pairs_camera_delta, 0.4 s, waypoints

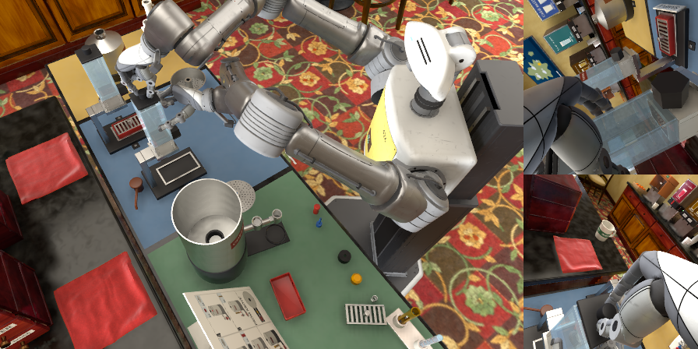R -304 -210 937, -2 54 84, -97 -20 11, 8, tips 16 33 134, 17 66 135, 7 48 68, -11 47 60. L -294 -159 1030, -82 56 -11, 54 71 -45, 73, tips 11 -6 134, 26 -96 136, 6 -96 135, -11 -43 71. Base. Camera 1076, 0 -53 -85

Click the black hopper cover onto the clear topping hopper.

R: position x=+0 y=+9 z=+14 grip=-8 thumb thumb_x=+4 thumb_y=+17 thumb_z=-5 index index_x=+2 index_y=-16 index_z=-6 middle middle_x=+0 middle_y=+0 middle_z=+1 ring ring_x=+0 ring_y=+0 ring_z=+0 | L: position x=+0 y=+0 z=+0 grip=-1 thumb thumb_x=+0 thumb_y=+0 thumb_z=+0 index index_x=+0 index_y=+0 index_z=+0 middle middle_x=+0 middle_y=+0 middle_z=+0 ring ring_x=+0 ring_y=+0 ring_z=+0 | base forward=+0 left=+0 turn_left=+0.0
